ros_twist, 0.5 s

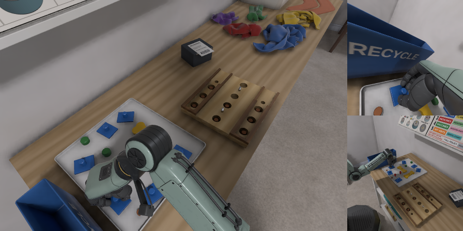R 589 129 35, 0 0 -100, 64 77 0, 24, tips 19 34 149, 31 78 150, 8 78 150, -13 49 80. Base. Camera 362 101 573, 47 -42 -78, -69 -72 -3

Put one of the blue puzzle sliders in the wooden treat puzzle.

twist: {linear: {x: 0.000, y: 0.000, z: 0.000}, angular: {x: 0.00, y: 0.00, z: 0.00}}
gripper: {position: 0.011}
thumb: {thumb_x: 0.000, thumb_y: 0.014, thumb_z: 0.000}
index: {index_x: 0.000, index_y: -0.014, index_z: 0.000}
middle: {middle_x: 0.000, middle_y: -0.015, middle_z: 0.000}
ring: {ring_x: 0.000, ring_y: 0.000, ring_z: 0.000}
cmd_vel: {linear: {x: 0.000, y: 0.000}, angular: {z: 0.000}}
